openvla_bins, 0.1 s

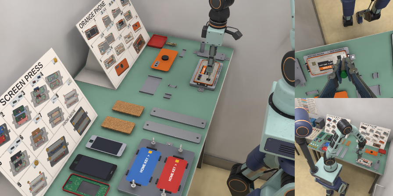R 249 -126 1446, -3 77 64, -29 61 -74, 11. Base. Camera 933, 2 -76 -64

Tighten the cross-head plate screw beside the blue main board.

130 129 127 128 128 127 0 128 128 128
